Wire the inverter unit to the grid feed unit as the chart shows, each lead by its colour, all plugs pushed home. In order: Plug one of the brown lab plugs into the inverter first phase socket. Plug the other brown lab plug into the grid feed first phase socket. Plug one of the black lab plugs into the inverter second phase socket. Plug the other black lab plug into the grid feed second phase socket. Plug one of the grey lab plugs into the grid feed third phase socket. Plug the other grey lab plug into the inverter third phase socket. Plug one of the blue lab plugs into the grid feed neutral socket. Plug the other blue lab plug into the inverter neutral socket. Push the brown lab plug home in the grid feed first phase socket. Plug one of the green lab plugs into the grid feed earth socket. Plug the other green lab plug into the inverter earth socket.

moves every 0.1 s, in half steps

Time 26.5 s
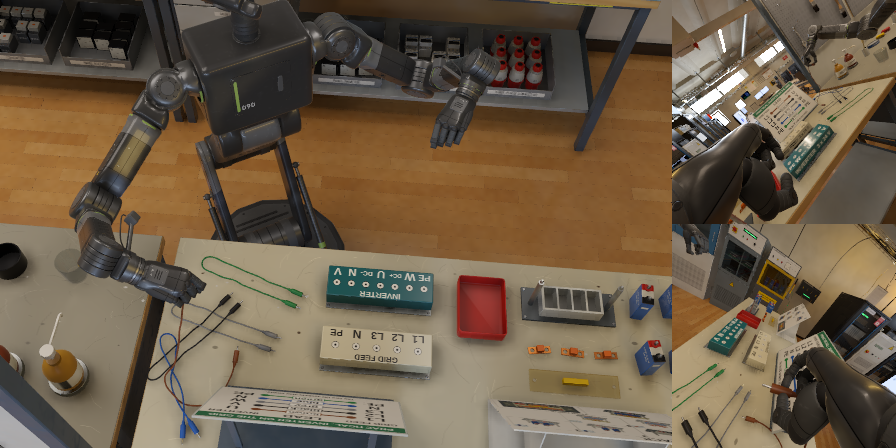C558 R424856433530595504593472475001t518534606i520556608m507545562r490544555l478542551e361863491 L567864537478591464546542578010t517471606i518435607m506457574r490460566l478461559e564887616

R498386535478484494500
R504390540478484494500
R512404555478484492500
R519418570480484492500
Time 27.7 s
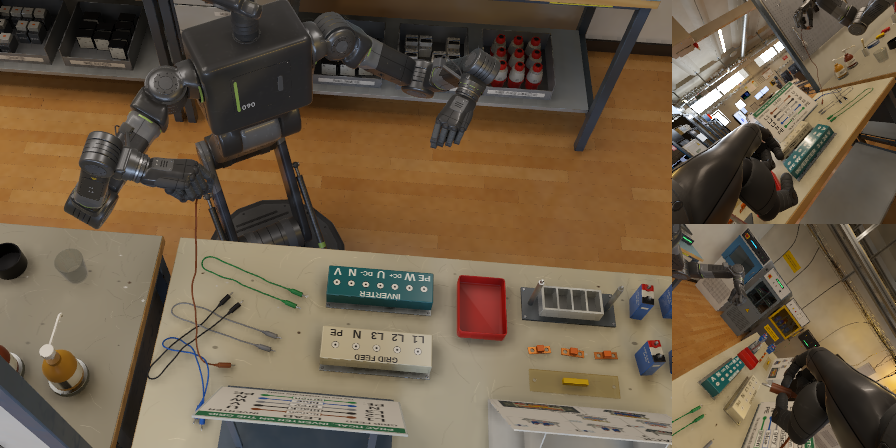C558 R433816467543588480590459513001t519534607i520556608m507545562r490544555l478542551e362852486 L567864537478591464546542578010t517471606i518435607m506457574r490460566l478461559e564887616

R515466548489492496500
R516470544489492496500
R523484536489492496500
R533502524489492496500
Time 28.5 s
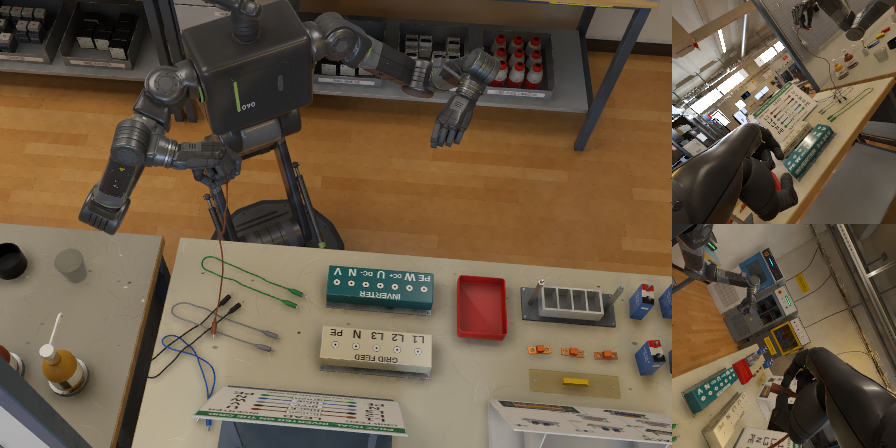C558 R449819476551580470585458532001t519534607i520556608m507545562r490544555l478542551e370857484 L567864537478591464546542578010t517471606i518435607m506457574r490460566l478461559e564887616

R587576488478484492500
R587576488478484492500
R589576487476486492500
R587576488476486492500
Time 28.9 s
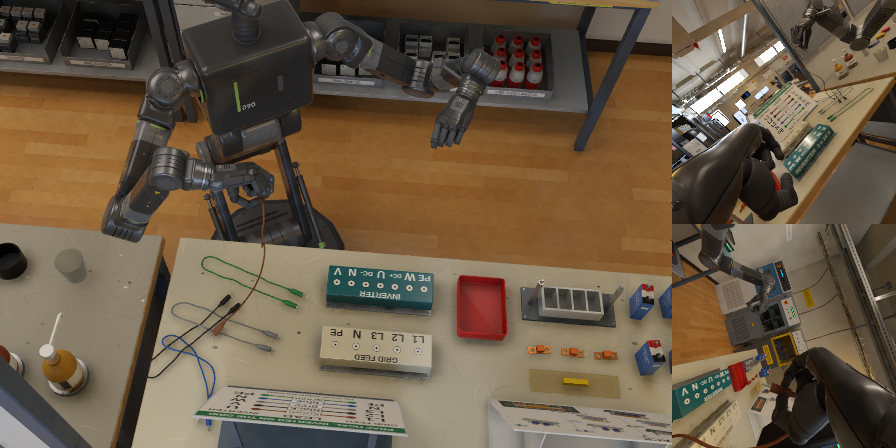C558 R467833473559573465579460547001t519534607i520556608m507545562r490544555l478542551e379870486 L567864537478591464546542578010t517471606i518435607m506457574r490460566l478461559e564887616

R588576489478484492500t501511494i501490494
R585576488478484494500t501513493i501488493
R587576488478484494500t501512494i501489494
R587576488476486492500t501513493i501489493
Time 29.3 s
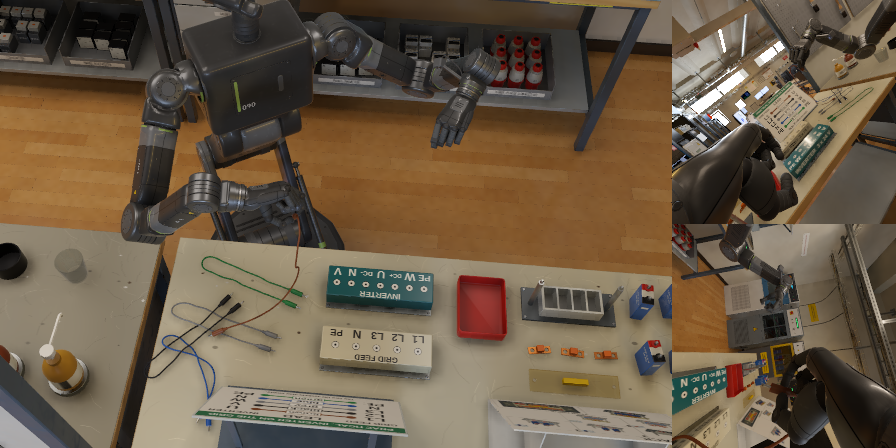C558 R484848471565565461571464560001t518534606i521556608m507545562r490544555l478542551e388880490 L567864537478591464546542578010t517471606i518435607m506457574r490460566l478461559e564887616

R587576488476486492500t501515492i500487492
R585576488476486492500t502516491i501486491
R585576486478484492500t502518490i503485490
R585576486478484492500t502518489i503484489
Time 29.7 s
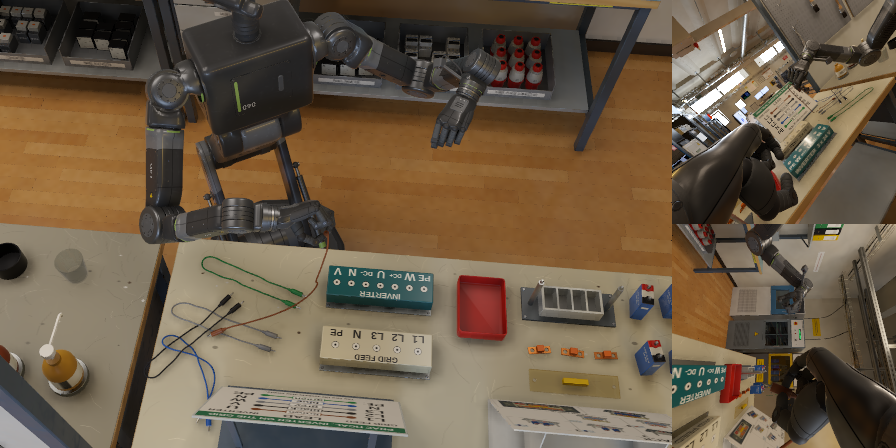C558 R501862469572555459563471572001t518535606i519556608m507545562r490544555l478542551e397887494 L567864537478591464546542578010t517471606i518435607m506457574r490460566l478461559e564887616

R587576486478484492500
R587576488477486494500
R585576488477486494500
R583574488478484492500e554496506
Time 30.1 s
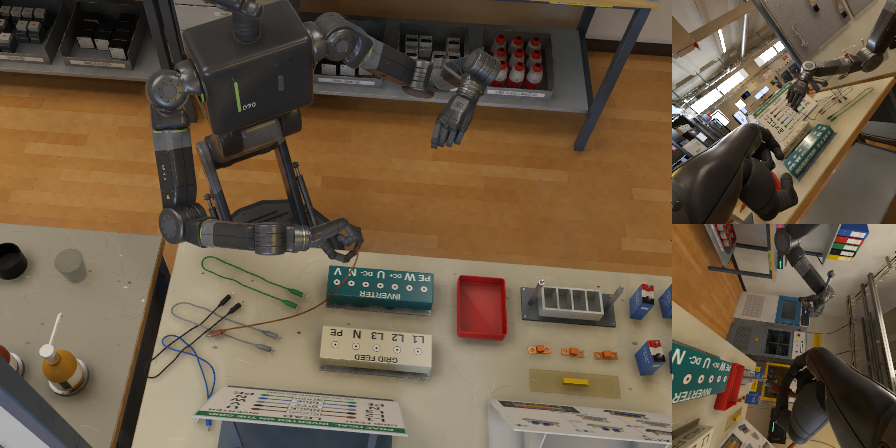C558 R519877466579546459554479581001t518535606i519556608m507545562r490544555l478542551e409891497 L567864537478591464546542578010t517471606i518435607m506457574r490460566l478461559e564887616

R579574487478486492500e554492504
R569572487480488494500
R548568493487492496500
R526560495493494497500
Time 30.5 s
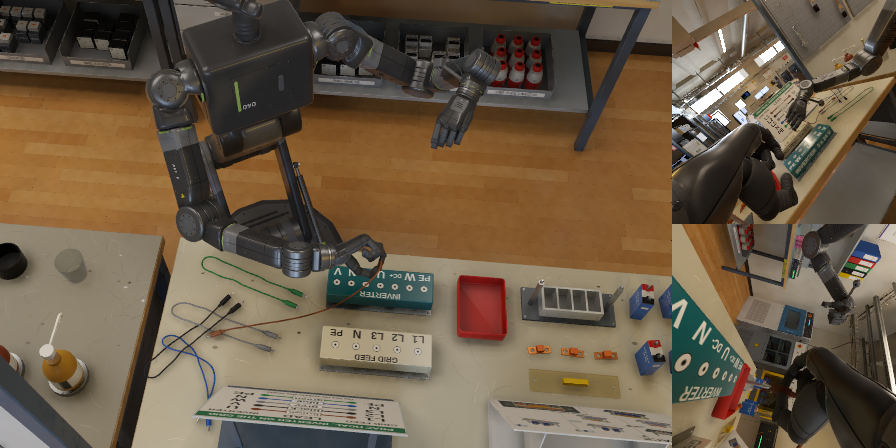C558 R533891465584538462546487588001t518535606i519556608m507545562r490544555l478542551e419890499 L567864537478591464546542578010t517471606i518435607m506457574r490460566l478461559e564887616

R506546499
R498532500498500500500t501514492i502487492
R496514501t501509495i501491495l500500499
Rt501508496i501492496
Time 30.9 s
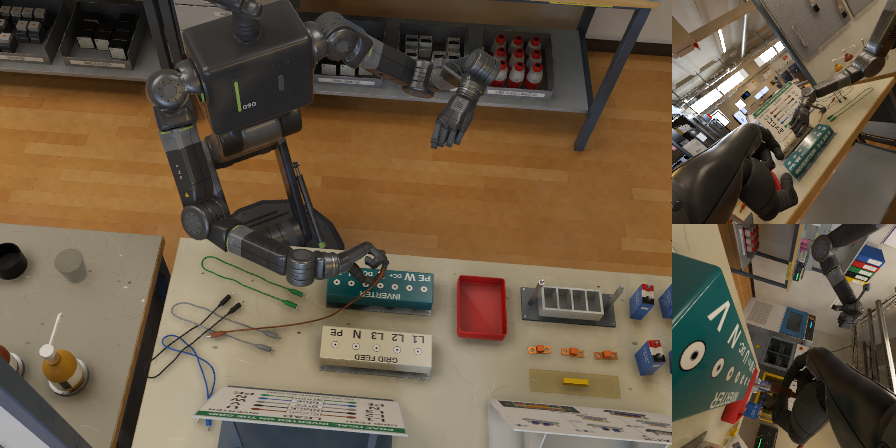C558 R534898464585537462545488588001t518535606i519556608m507545562r490544555l478542551e420892502 L567864537478591464546542578010t517471606i518435607m506457574r490460566l478461559e564887616

R498498500
Rl501500500
hold
hold
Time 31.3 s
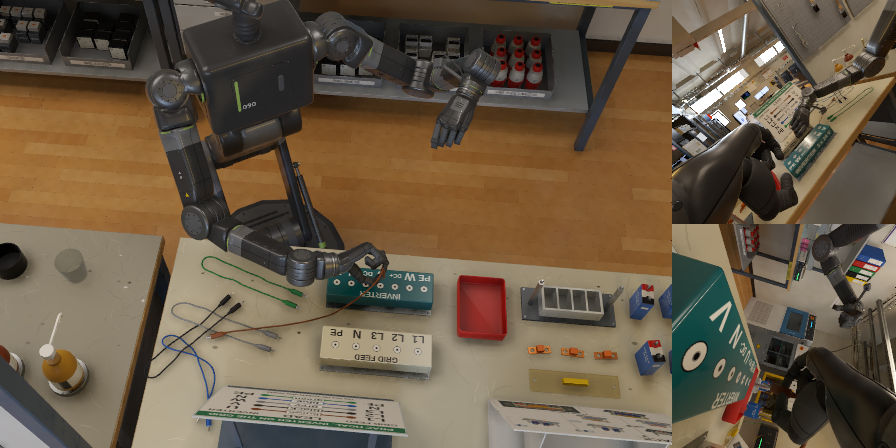C558 R534898464584537462545488588001t519534606i519556608m507545562r490544555l478542550e420892502 L567864537478591464546542578010t517471606i518435607m506457574r490460566l478461559e564887616

hold
hold
hold
hold
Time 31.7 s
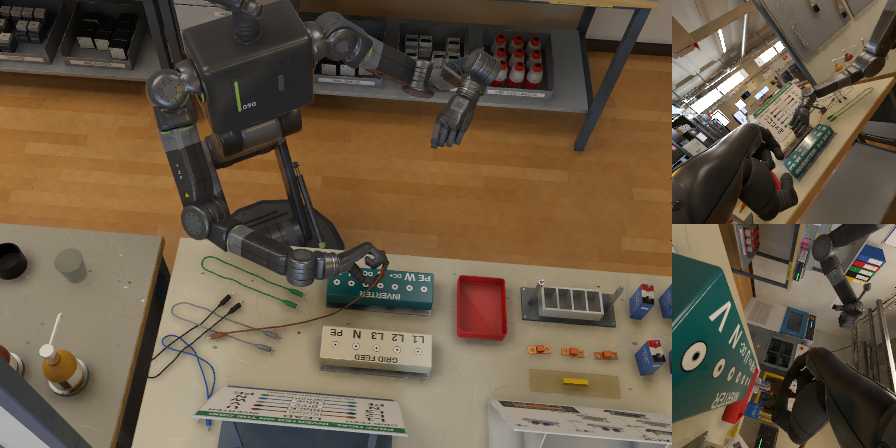C558 R534898464584537462545488588001t519534606i519556608m507545562r490544555l478542550e420892502 L567864537478591464546542578010t517471606i518435607m506457574r490460566l478461559e564887616

hold
R496506501496500503500
R496518503495500505500
R494530503491500508500
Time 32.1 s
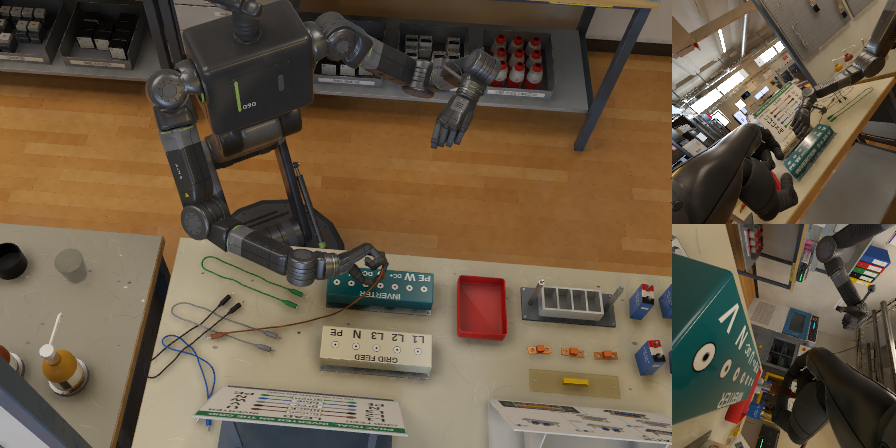C558 R534901464584538461546491589001t519534606i519556608m507545562r490544555l478542550e420892502 L567864537478591464546542578010t517471606i518435607m506457574r490460566l478461559e564887616

R494536503489500508500
R494532503
R496524503494500503500
R498514502
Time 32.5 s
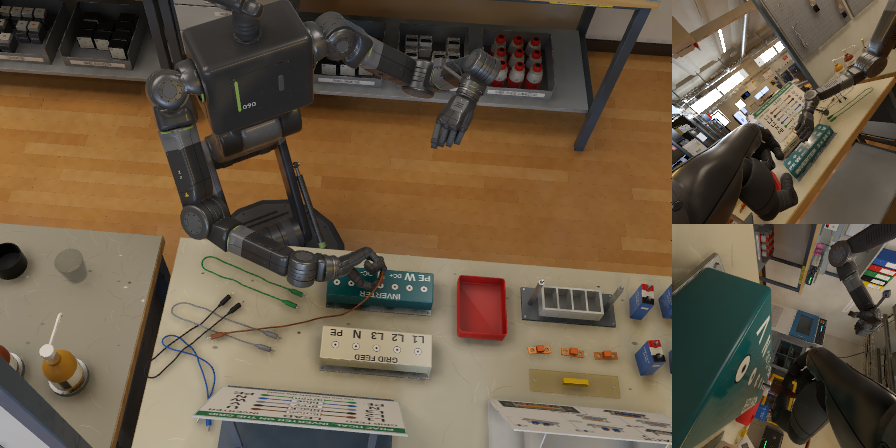C558 R534907465582539459546497589001t519534606i519556608m507545562r490544555l478542550e420893503 L567864537478591464546542578010t517471606i518435607m506457574r490460566l478461559e564887616

R498510500
R498508500
hold
R498502500
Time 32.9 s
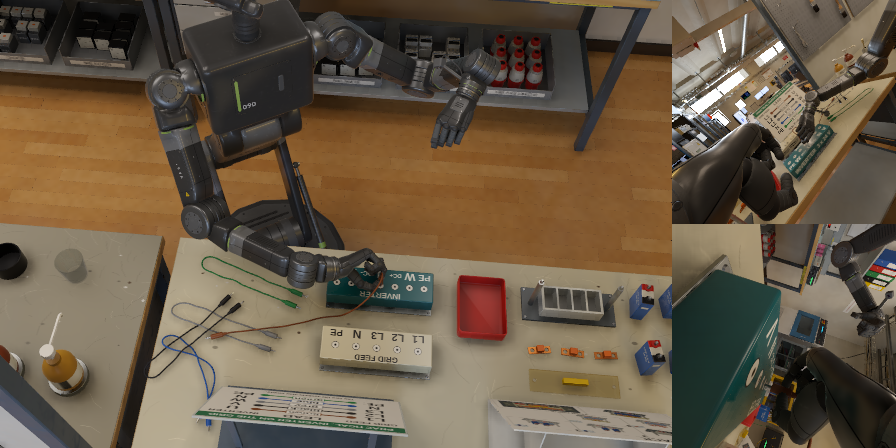C558 R534908465582539459546497589001t519534606i519556608m507545562r490544555l478542550e420893503 L567864537478591464546542578010t517471606i518435607m506457574r490460566l478461559e564887616

hold
Rt500510496i502491495l500500501
Rt500512495i502489494
Rt501513493i502487492
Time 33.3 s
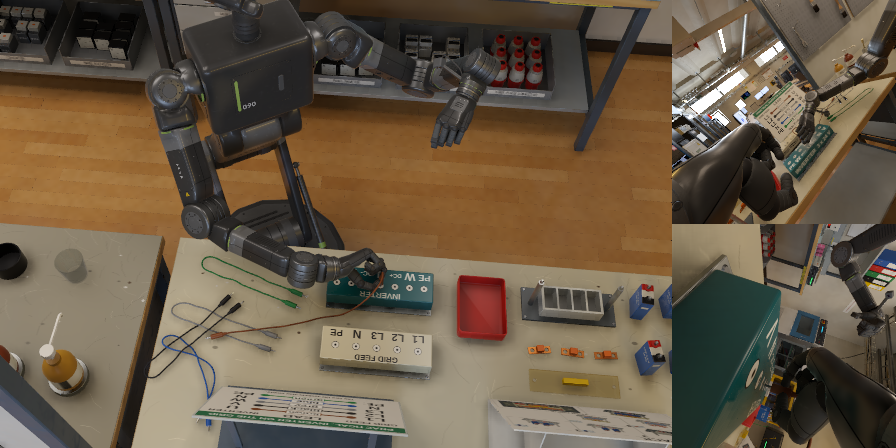C558 R534908465582539459546497589001t518535607i520556608m507545562r490544555l478542551e420893503 L567864537478591464546542578010t517471606i518435607m506457574r490460566l478461559e564887616

Rt501515492i501486491
R496500499t502516490i502484489
R496502499t502518489i503483488
R496506499
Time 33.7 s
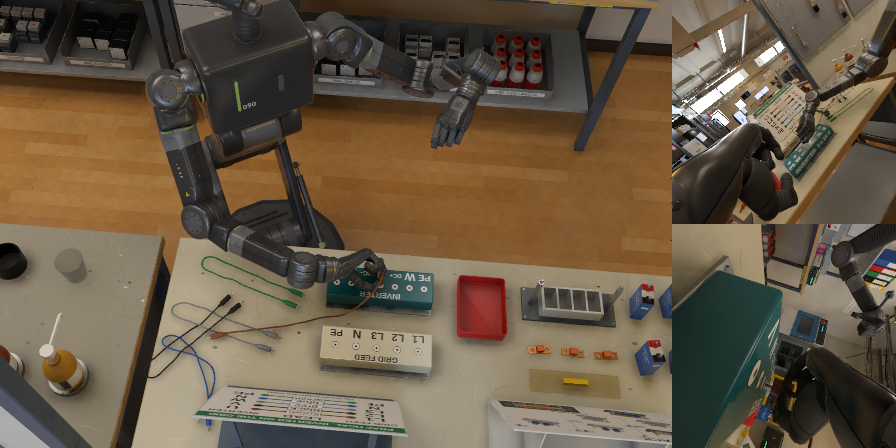C558 R534908465582539459546497589001t517535606i519556608m507545562r490544555l478542551e420893503 L567864537478591464546542578010t517471606i518435607m506457574r490460566l478461559e564887616

R498512498
R498516498
R495520497
R495522497
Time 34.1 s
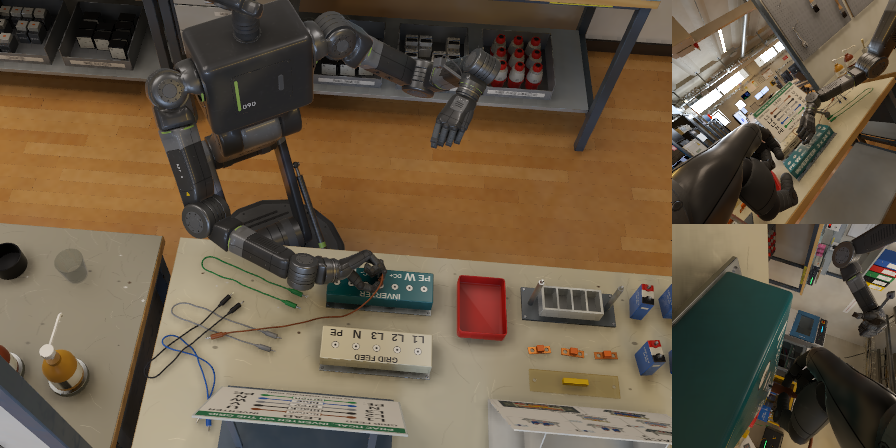C558 R534910465583539459546497589001t517535606i518556608m507545562r490544555l478542551e420894504 L567864537478591464546542578010t517471606i518435607m506457574r490460566l478461559e564887616

R495526497
R495526497
R495526497
hold
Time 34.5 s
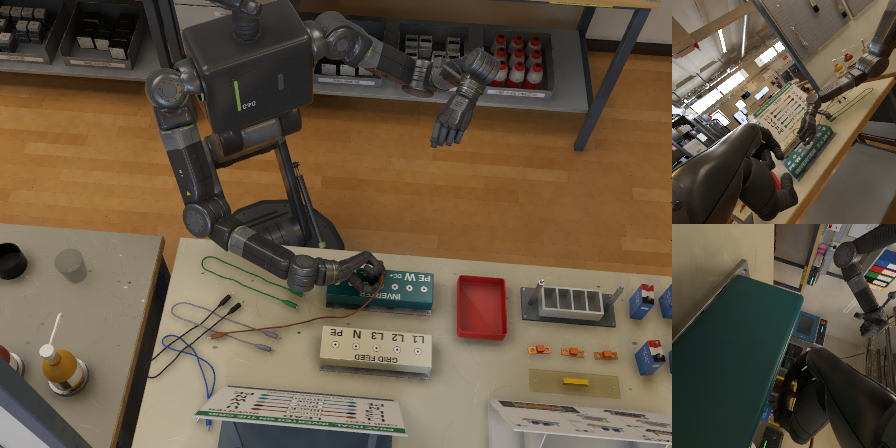C558 R534911465583538459546497589001t516535606i518556608m507545562r490544555l478542551e421894504 L567864538478591464546542578010t517471606i518435607m506457574r490460566l478461559e564887616

hold
R495512497
R496506499
R496502501500500502500
R496496501
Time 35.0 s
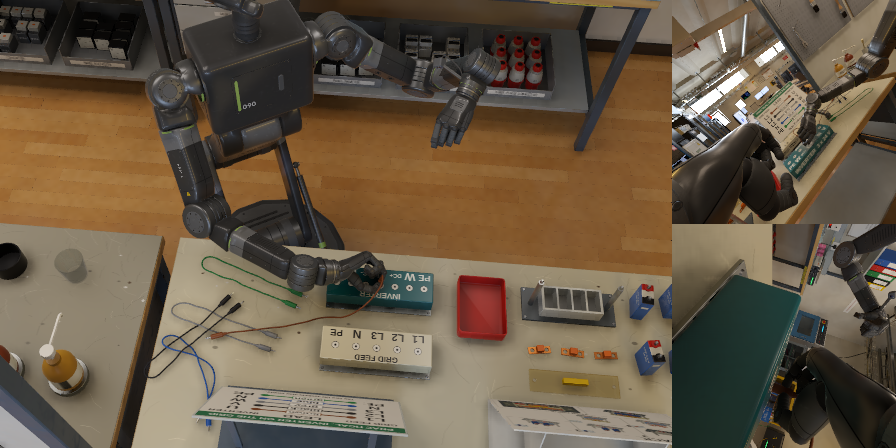C558 R534911465582539459546497589001t517535606i518556608m507545562r490544555l478542551e421894504 L567864537478591464546542578010t517471606i518435607m506457574r490460566l478461559e564887616

R496496501
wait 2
Rt501509496i502491495
Rt499500500i500499500
Rt500499500i500501500
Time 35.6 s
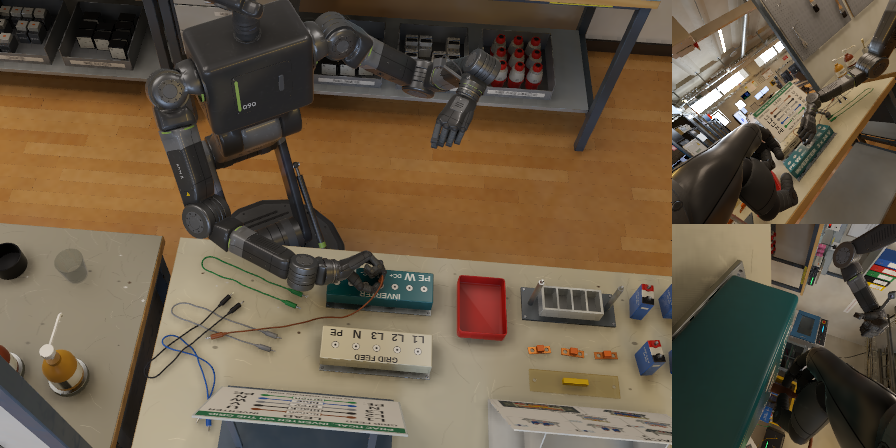C558 R534911465582539459546497589002t517534607i518557609m507545562r490544555l478542551e420894504 L567864537478591464546542578010t517471606i518435607m506457574r490460566l478461559e564887616

Rt500498500i500501500
Rt500498499i500502499
Rt500497500i500502499
Rt500494501i499508499m500499504r500498504l501498502
Rt500497500i499507499m500498507r500499503l500499503
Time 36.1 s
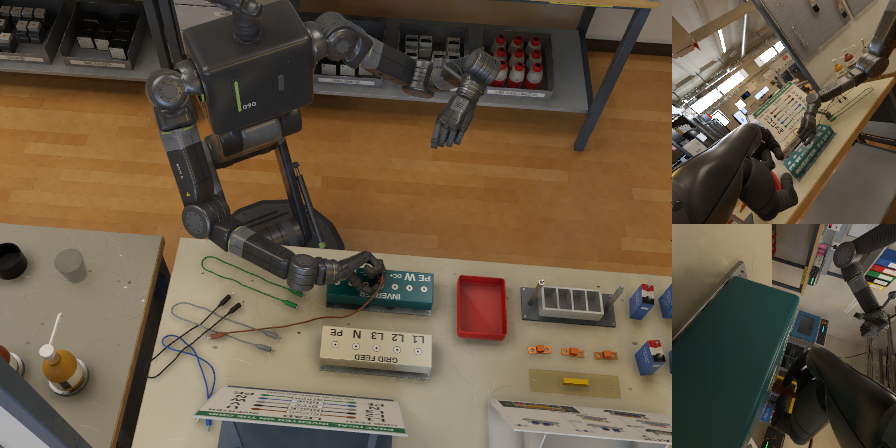C558 R533911464582539459546497589008t517530607i518561608m507545563r490543556l478541551e420894504 L567864537478591464546542578010t517471606i518435607m506457574r490460566l478461559e564887616

Ri499504500m500499508r500498507l501498506
Rm500499507r500499503l500500504
Rm500500505
Rr500500502l500500502
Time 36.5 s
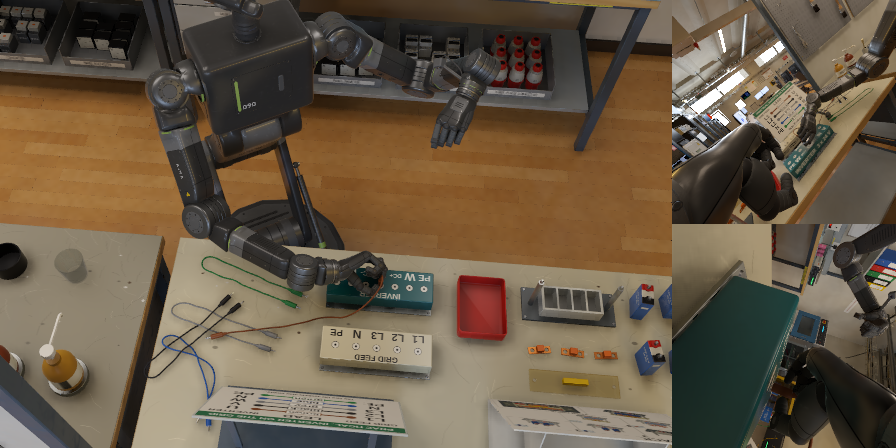C558 R533911465582539459546497589010t517529606i517565608m507543572r490541561l478540556e420894504 L567864537478591464546542578010t517471606i518435607m506457574r490460566l478461559e564887616

R496496503
R491494506m500500501
R481486510r500500502l500500501
R474474513
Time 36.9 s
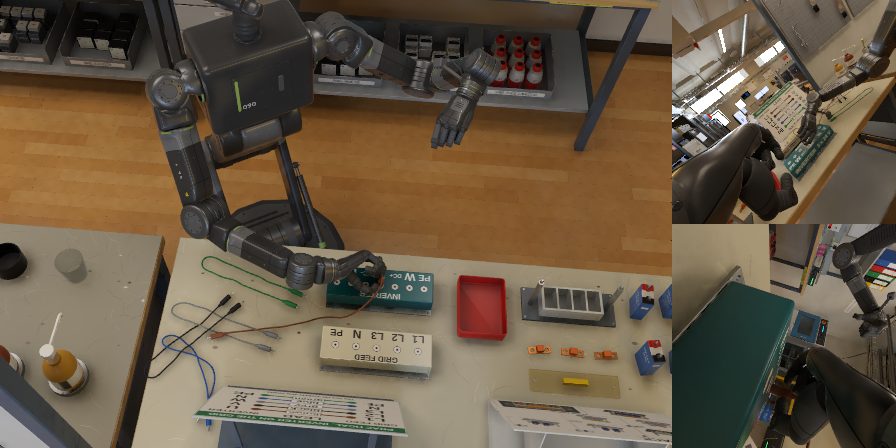C558 R532910465582539459546497589010t517529606i517565608m507543574r490541564l478540558e419895504 L567864537478591464546542578010t517471606i518435607m506457574r490460566l478461559e564887616

R470450514
R468426512502500500500r500499501l501499501
R459414512506504501500
R442418507513508502500r500499501
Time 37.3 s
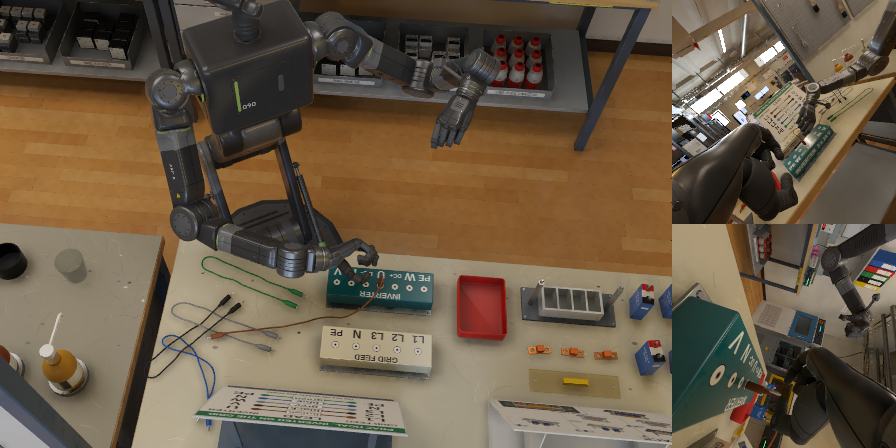C558 R526898468582540459547496588010t517529606i517565608m507543574r490540565l479539559e412894502 L567864537478591464546542578010t517471606i518435607m506457574r490460566l478461559e564887616

R422432505521514502500e428492485
R404446500527518503500
R394456502531520502500
R390462501531522502500
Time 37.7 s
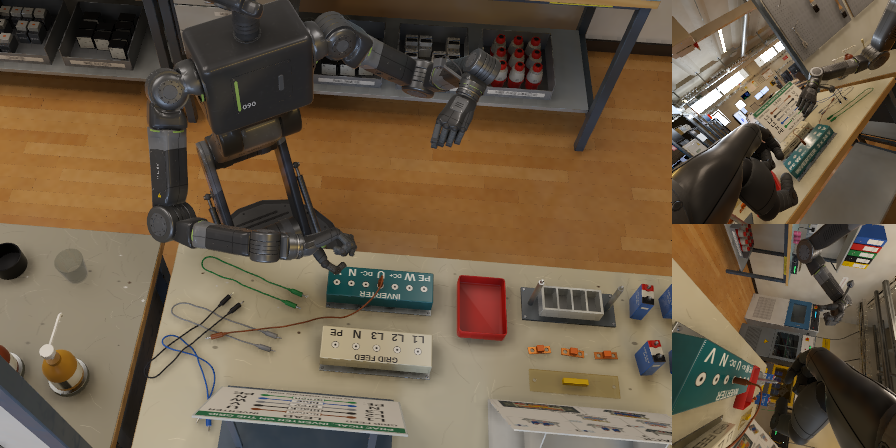C558 R510888468576549457556484581010t517529606i517565608m507543574r490540566l479539560e397893500 L567864537478591464546542578010t517471606i518435607m506457574r490460566l478461559e564887616

R390462501533522504500
R392462498533522504500
R390464499533522504500
R389466497533522504500
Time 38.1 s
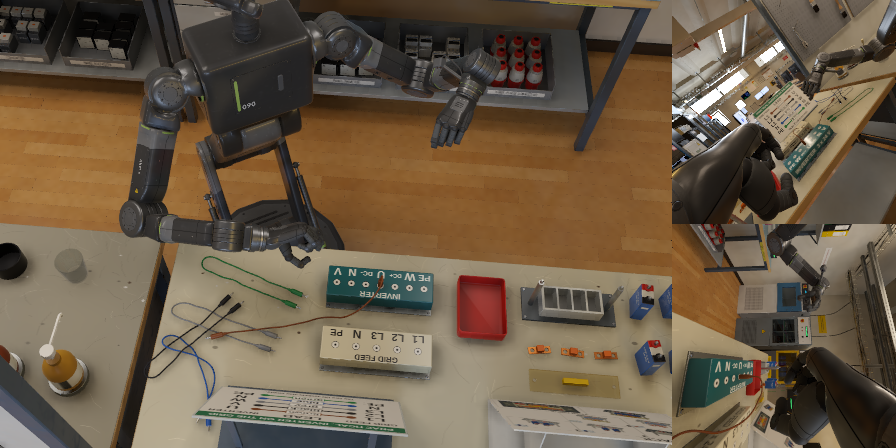C558 R489881467568560458568470567010t517529606i517565608m507543574r490540566l479539560e380891501 L567864537478591464546542578010t517471606i518435607m506457574r490460566l478461559e564887616

R385466497533524504500 L491500494500498500500
R385466497534524506500 L480504481502494502500
R384468498534524506500 L464512460505488505500
R383470496535522503500 L448518441510480508500
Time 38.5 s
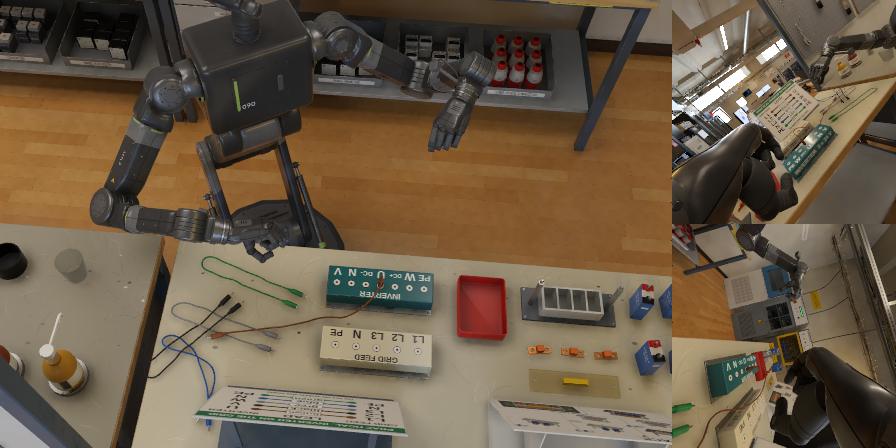C558 R467875467559571462578460547010t517529606i517565608m507543574r490540566l479539560e362885505 L564865534478591465543542580010t517471606i518435607m506457574r490460566l478461559e563887615

R383472496535524503500 L433524425510476510500
R385474495535524503500 L427526418510474510500
R385474495534524506500 L425528415510474512500e487520454
R385476495534522506500e430454548 L427530416510472512500e485522444
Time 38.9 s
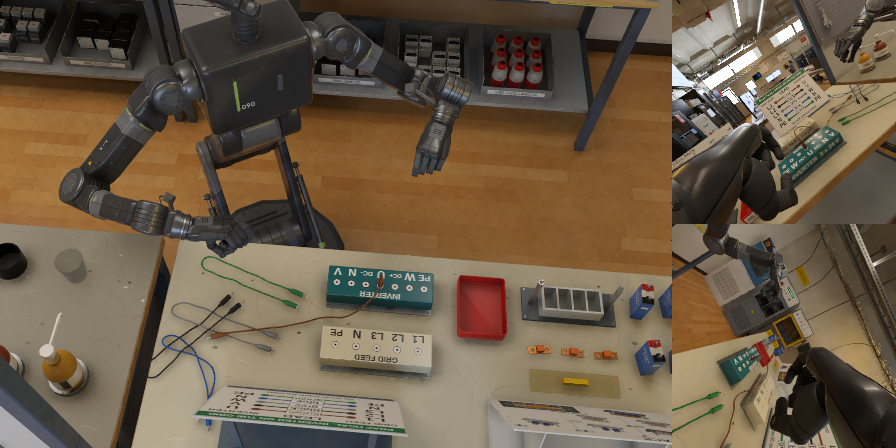C558 R444871466552580470585454524010t517529606i517565608m507543574r490540566l479539560e345876513 L552871519477592468526538589010t517471606i518435607m506457574r490460566l478461559e562890609

R385478495534522506500 L425530417510472512500e480524437
R387480493535524503500 L427532416510472512500e473524432
R387480493535524503500 L427532416510472512500e465524425
R389482495534522506500 L429534418510472510500e459524422
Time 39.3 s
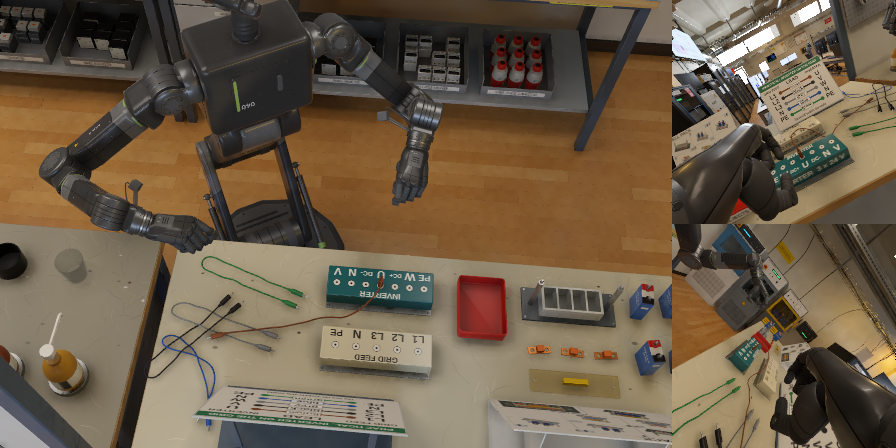C558 R422867465546587482589454500010t517529606i517565608m507543574r490540566l479539560e334870523 L538877503474592470507532594010t517471606i518435607m506457574r490460566l478461559e558894596

R403486494529520505500 L440530428508476509500e458522431
R424488496523516504500 L453522446507482507500
R453492499515510503500 L473514466505488505500
R480496500 L489506486
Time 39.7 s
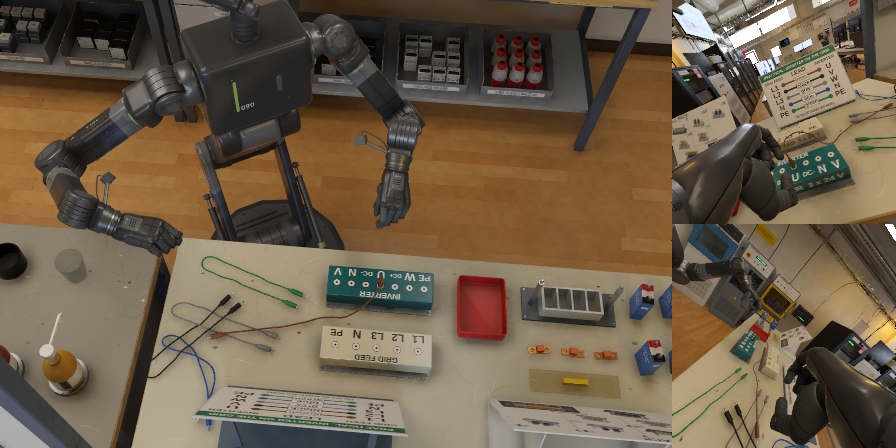C558 R407865464542590491589457484010t517529606i517565608m507543574r490540566l479539560e332869527 L528881492473592472494527596010t517471606i518435607m506457574r490460566l478461559e551897584

hold
hold
hold
hold
hold
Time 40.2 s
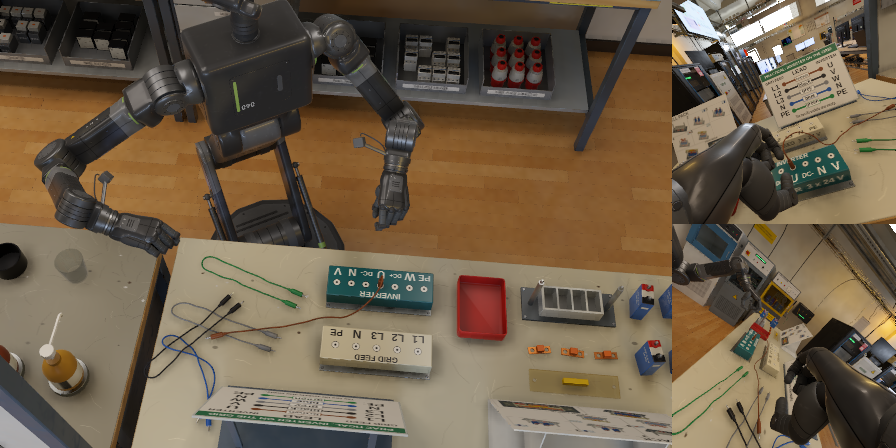C558 R406865464541591492589458483010t517529606i517565608m507543574r490540566l479539560e332869527 L528882491473592472493527596010t517471606i518435607m506457574r490460566l478461559e551898584

hold
R504498499 L504498501
hold
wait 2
B500500499
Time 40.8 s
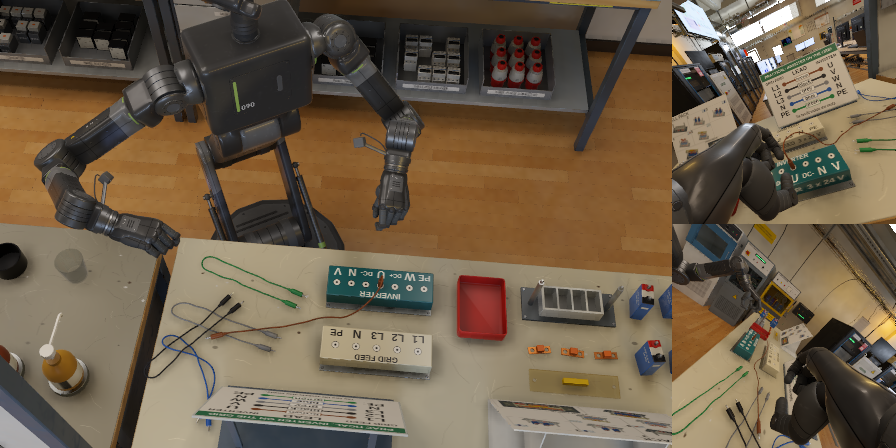C558 R406865464541591492589458483010t517529606i517565608m507543574r490540566l479539560e332869527 L528882491473592472493527596010t517471606i518435607m506457574r490460566l478461559e551897584

B499498491
B497494475
B495490457
B494487443
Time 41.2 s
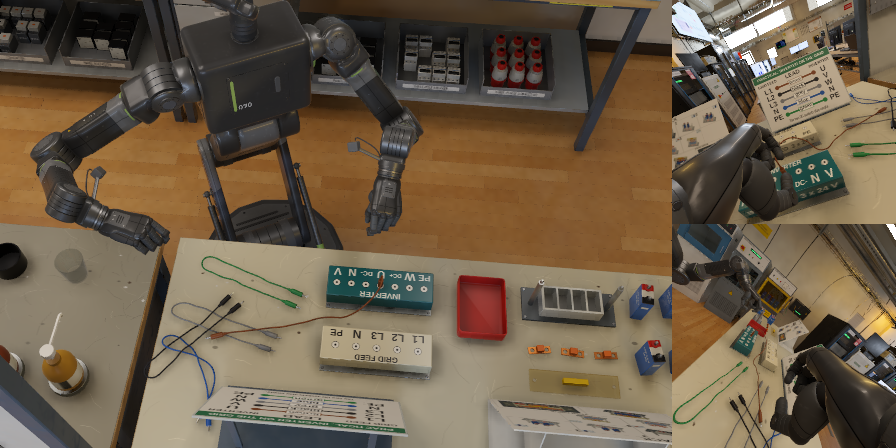C558 R397865467541591489588458478010t517529606i517565608m507543574r490540566l479539560e326869535 L520882486471592474499527596010t517471606i518435607m506457574r490460566l478461559e549897578

B492485435
B492484432
B492485435
B493487442
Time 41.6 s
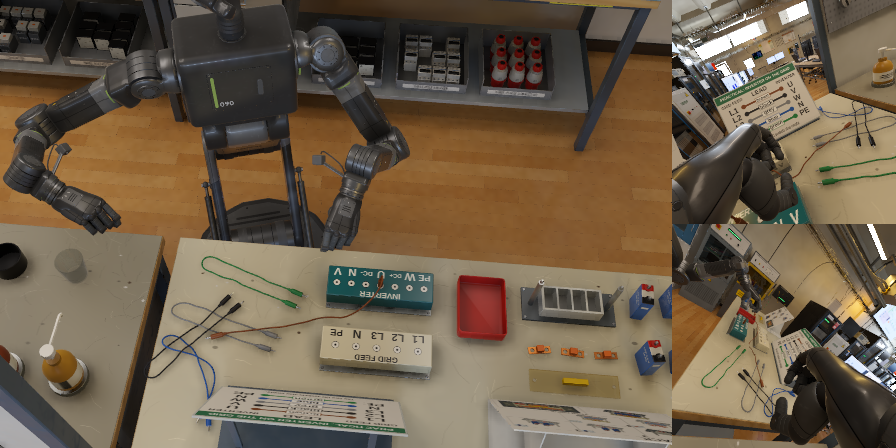C558 R368865480538591482582458461010t517529606i517565608m507543574r490540566l479539560e312869560 L493882476467592479517527595010t517471606i518435607m506457574r490460566l478461559e539897560

B495490455
B497494473
hold
hold
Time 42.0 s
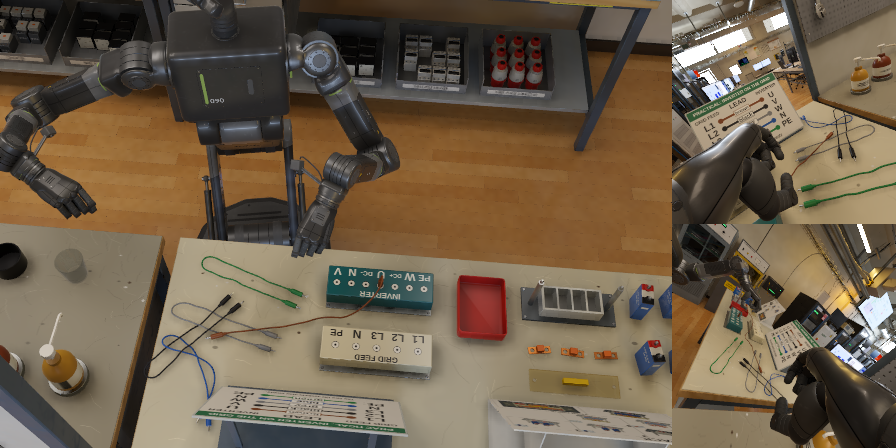C558 R356865488536591478578457454010t517529606i517565608m507543574r490540566l479539560e307869572 L480882473466592482525527593010t517471606i518435607m506457574r490460566l478461559e533897552

hold
hold
hold
hold
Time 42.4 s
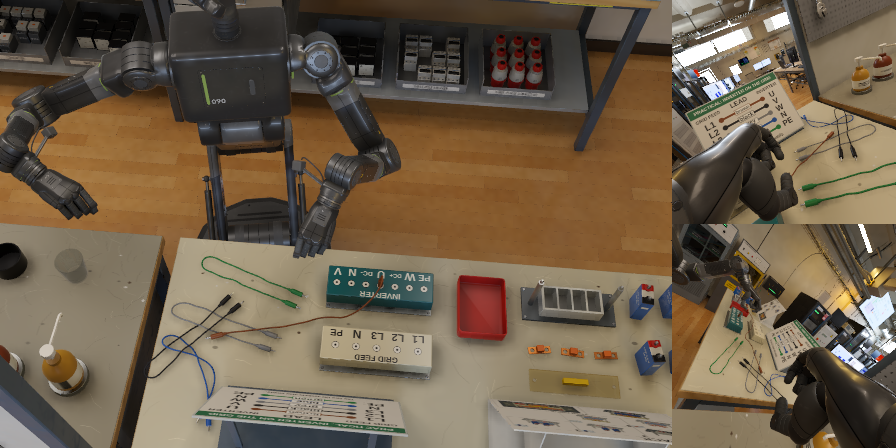C558 R357865488536591478578458454010t517529606i517565608m507543574r490540566l479539560e307869572 L480882472465592482525527593010t517471606i518435607m506457574r490460566l478461559e533897552

hold
hold
L490506492502496502500
L474514482505492503500
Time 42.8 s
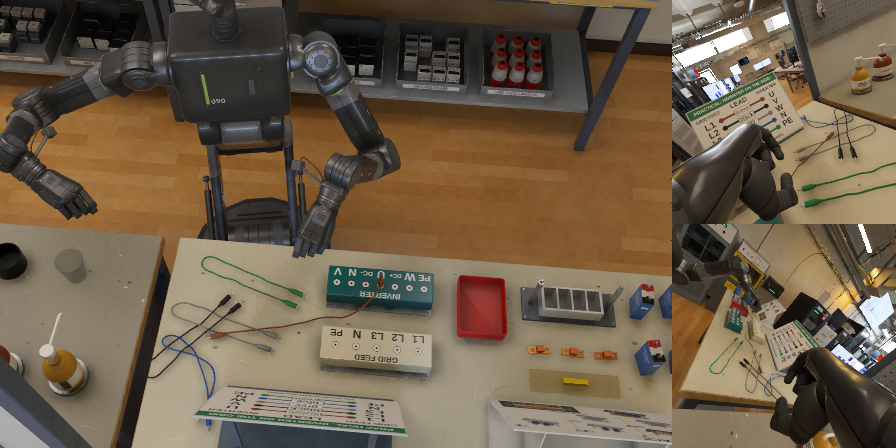C558 R357865488536591478578458454010t517529606i517565608m507543574r490540566l479539560e307869572 L480882472465592482524527593010t517471606i518435607m506457574r490460566l478461559e533898552

L447524467509486504500
L431532456511480506500
L417538449514476508500
L413542447514474508500
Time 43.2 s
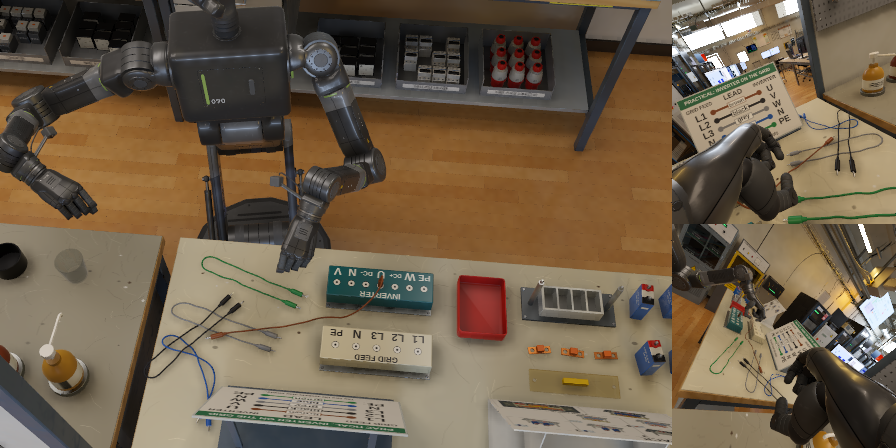C558 R357865488536591478578458454010t517529606i517565608m507543574r490540566l479539560e307869572 L468888464464592485513521597010t517471606i518435607m506457574r490460566l478461559e522900545

L411542448513474506500e422502462
L411542450513474506500e447484457
L411544450513474506500e468468449
L411544450512474508500e473460444
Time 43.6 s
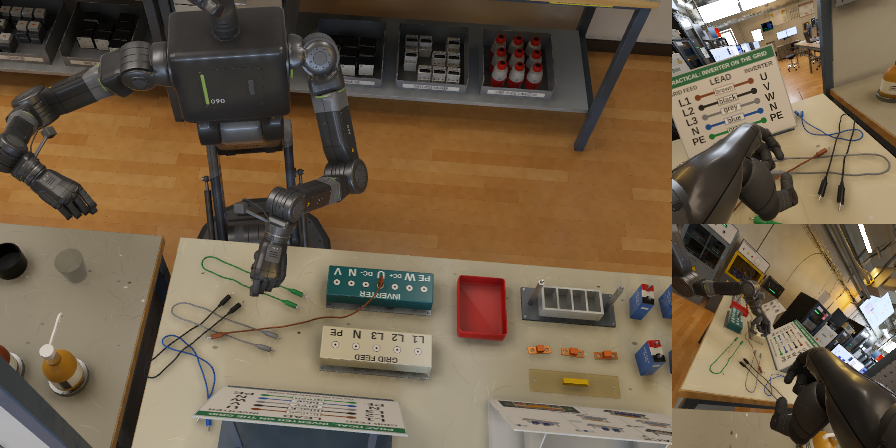C558 R357865488536591478578458454010t517529606i517565608m507543574r490540566l479539560e307869572 L450896454462592488495512599010t517471606i518435607m506457574r490460566l478461559e510897537

L413544449512474508500e457464447
L417544451512474508500e433474458
L426546455511478506500
L438552461509482504500
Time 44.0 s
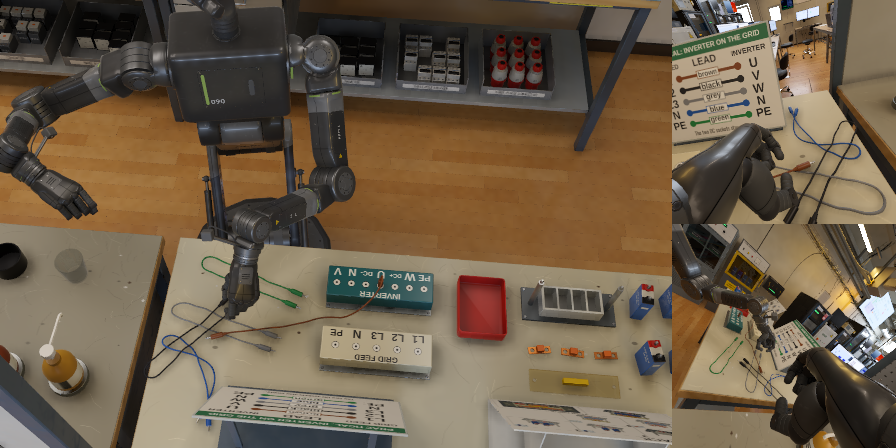C558 R357865487536591479578458454010t517529606i517565608m507543574r490540566l479539560e307869572 L434905444460591489479503598010t517471606i518435607m506457574r490460566l478461559e500892528

L462560471507486503500
L484562479
L502552487
L505536493
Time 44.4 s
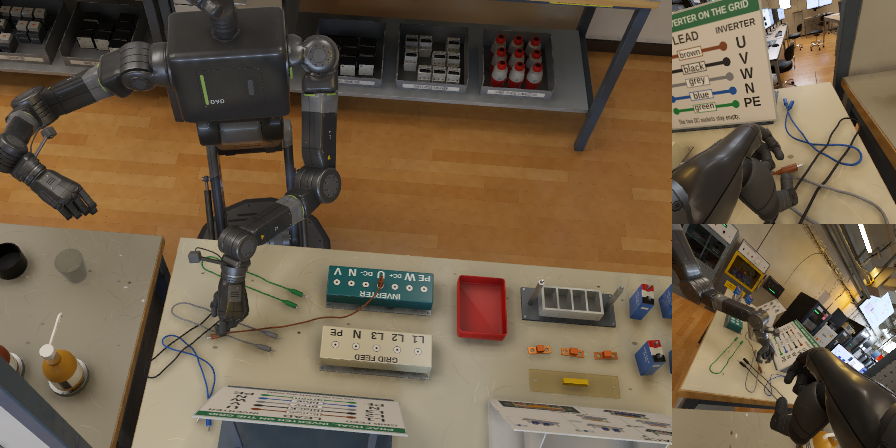C558 R357865487536591478578458454010t517529606i517565608m507543574r490540566l479539560e307869572 L429916440460591489474500596010t517471606i518435607m506457574r490460566l478461559e492892528

L504520497
hold
hold
hold
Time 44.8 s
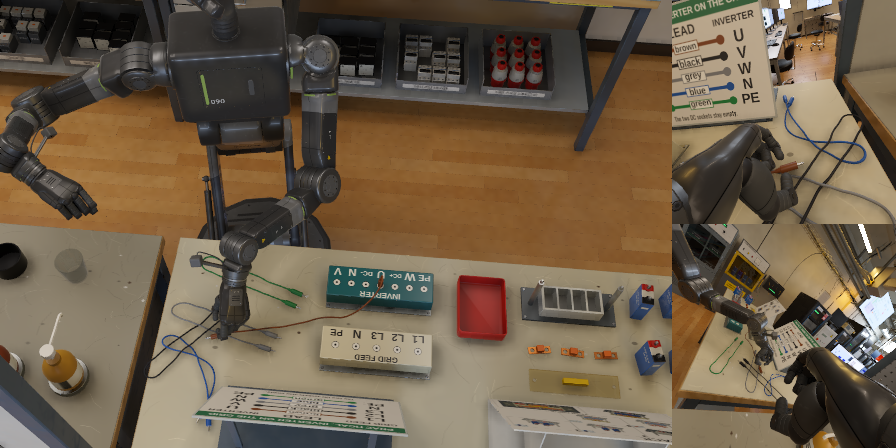C558 R357865487536591478578458454010t517529606i517565608m507543574r490540566l479539560e307869572 L429919439460591489474500596010t517471606i518435607m506457574r490460566l478461559e492892529

hold
hold
hold
L504496501
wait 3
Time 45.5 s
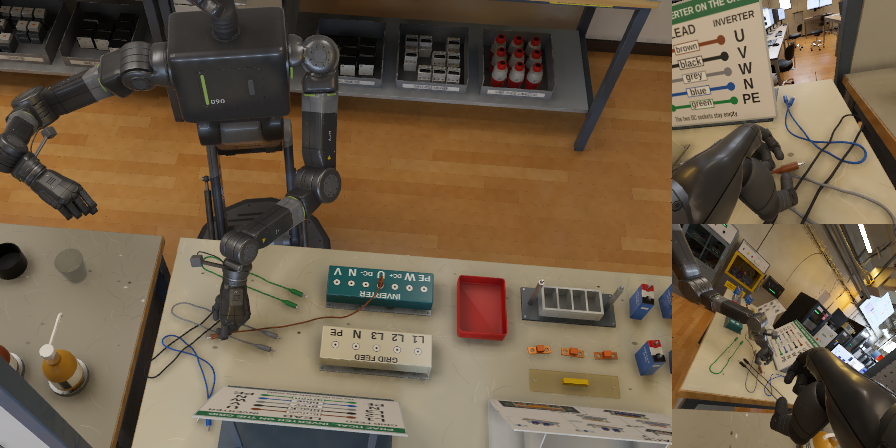C558 R357865487536591478578458454010t517529606i517565608m507543574r490540566l479539560e307869572 L430919439460591489473500596010t517471606i518435607m506457574r490460566l478461559e492892529

L501504494500502502500t500497500i500502500
L502512487500506502500t500495500i500504500
L503520483498506502500i500504500e504488489
L504522487498506500500i501505500e508488490
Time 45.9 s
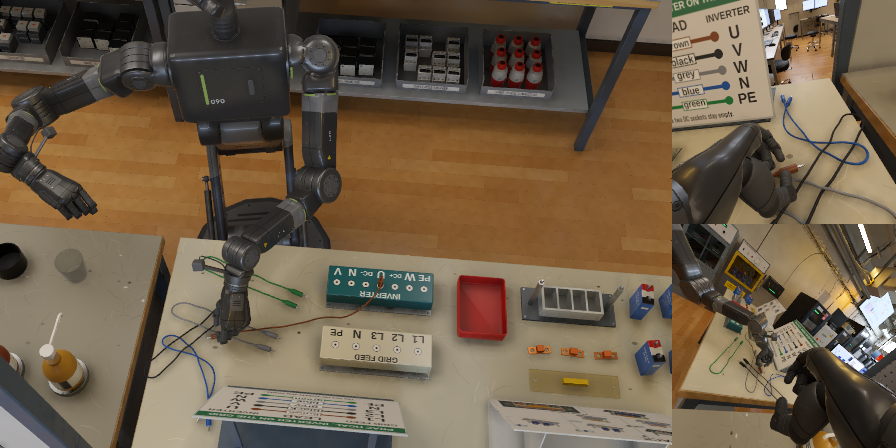C558 R357865487536591478578458454010t517529606i517565608m507543574r490540566l479539560e307869572 L429922437458590490476500597004t517467606i518439608m506457574r490460566l478461559e492892528

L505524493e511490492
L504524497t500499500e507496495
L502520500t500502500i499500500
L502516500t500498498i500504498m500500499r500500499l500500499
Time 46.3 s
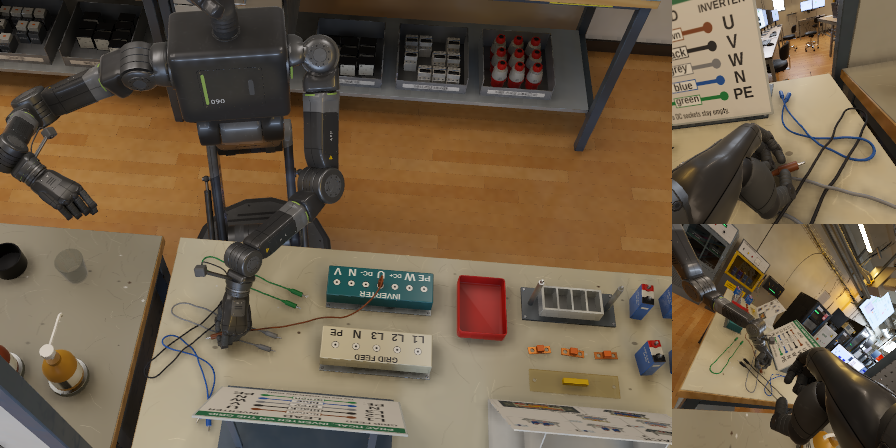C558 R357865487536591479578458454010t517529606i517565608m507543574r490540566l479539560e307869572 L430926436459590490478500597003t517466606i518441607m506457574r490460566l478461559e494890527

L503510495t500499500i500500501m500500501r500500501l501500500
L504508491t500498499i500503499m500499500r500500499
L506502487t501494497i501506497m500500497r500500497l501500498
L506500487t501492496i502508495
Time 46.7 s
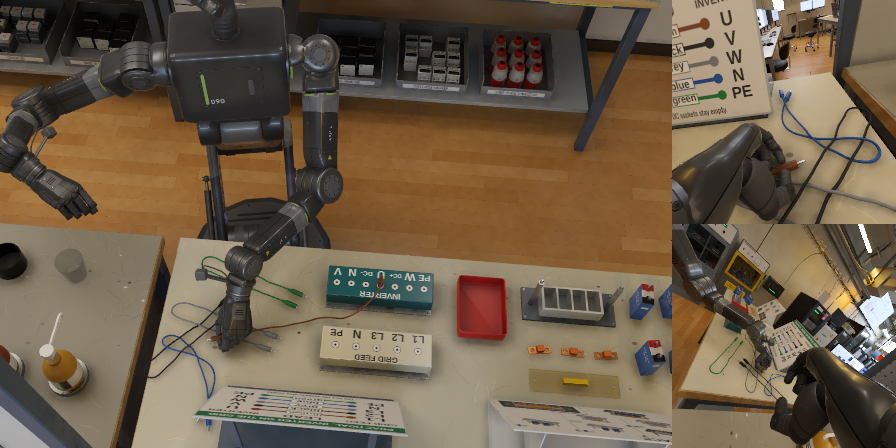C558 R357865487536591478578458454010t517529606i517565608m507543574r490540566l479539560e307869572 L430928434459590490478500597002t518466606i518442607m506456572r490460564l479461558e493890526

L504498491t501493497i501507497m500500497r500500497l501500497
Lm500500497r500500497l501500497
Li500506497m500500497
Lt500494497i501505497m500500497r500500497l500500498
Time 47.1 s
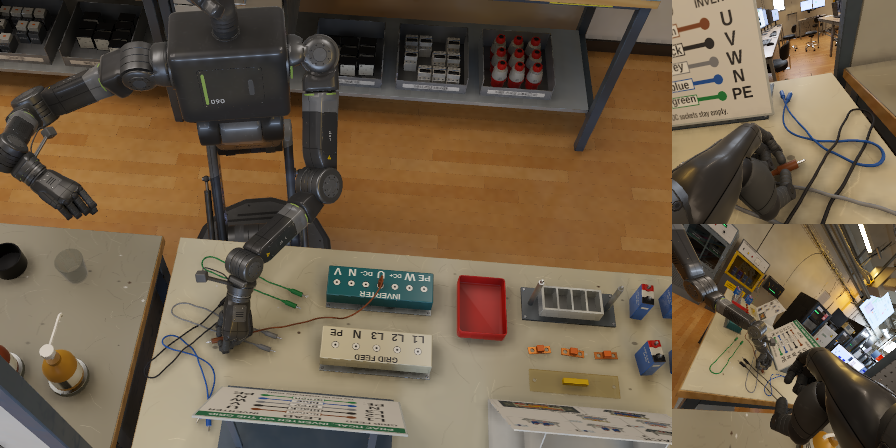C558 R357865487536591478578458454010t517529606i517565608m507543574r490540566l479539560e307869572 L430927433459590490478500597002t518466606i518443608m506456568r490460561l479461555e493889525

Lt500496498i501503498m500500497r500500497l500500498
Lt500498499i501502499m500500497r500499498l500499498
Li500502499m500499499l500499499
L500500502m500500501r500498500l500499501
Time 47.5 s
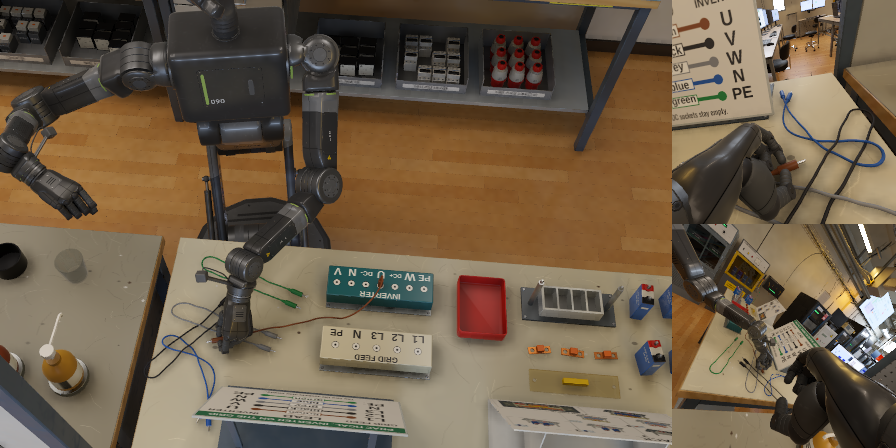C558 R357865487536591478578458454010t517529606i517565608m507543574r490540566l479539560e307869572 L430928433459590490477500597002t518466606i519442608m507456566r490460559l479460553e493889525

Lr500499501
hold
hold
L500498502t500499500i500501500
